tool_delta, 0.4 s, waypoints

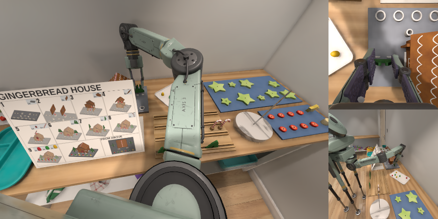R -146 402 520, 6 93 -35, -99 0 -15, 31. Base. Head 13 50. Camera 1343, 0 77 64, 100 0 0

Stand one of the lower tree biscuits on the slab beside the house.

R496500511500500500498 B501500499
